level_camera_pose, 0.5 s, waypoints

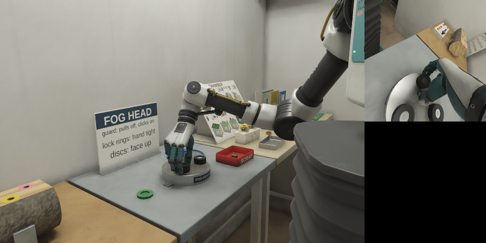R -7 320 805, 0 100 1, -48 0 -88, 47, tips 15 16 124, 23 77 125, 6 78 125, -10 40 66, -22 39 59. Camera 1234, -1 21 98, 100 3 0
R498580451500600501452500412047t500500500i500500500m500500500r500500500l500500500

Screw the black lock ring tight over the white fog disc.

R498580451500600500457500410046t500501500l500500499
